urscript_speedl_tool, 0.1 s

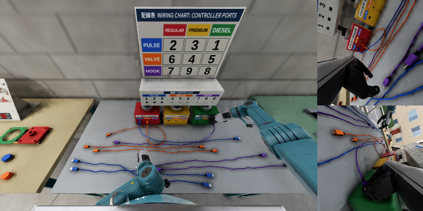R 377 599 427, -7 91 40, -99 0 -16, 0, tips 19 38 123, 15 61 126, 7 45 62. L -98 601 164, -42 91 -3, 7 0 -100, 16, tips 16 -25 124, 15 -69 125, 7 -44 74. Base. Head 0 46. Camera 663, 0 72 70, 100 0 0

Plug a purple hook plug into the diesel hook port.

speedl(in_tool([0.006, 0.001, -0.003, -0.03, 0.03, -0.02]), a=5) # right
rq_move(251) # right
set_thumb([0.000, 0.000, 0.000]) # right
set_index([0.000, 0.015, 0.001]) # right
set_middle([0.000, 0.000, 0.000]) # right
speedl(in_tool([0.000, 0.000, 0.000, 0.00, 0.00, 0.00]), a=5) # left
rq_move(214) # left
set_thumb([0.000, 0.000, 0.000]) # left
set_index([0.000, 0.000, 0.000]) # left
set_middle([0.000, 0.000, 0.000]) # left
set_base([0.000, 0.000, 0.00])
set_head([0.00, 0.00])
